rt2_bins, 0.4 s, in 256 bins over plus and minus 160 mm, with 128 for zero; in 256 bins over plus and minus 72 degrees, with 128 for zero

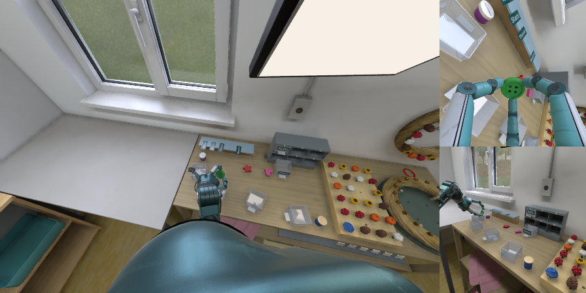R 428 -138 116, 53 -62 -58, -34 -78 53, 40, tips 0 -28 152, 24 14 152, -26 15 152. Base. Camera 101 -25 765, 59 -21 -78, -33 -94 0

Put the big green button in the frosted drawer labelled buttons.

0 120 91 134 85 139 163 211 128 128 128 128 128 128 128 128 128 128 128 128
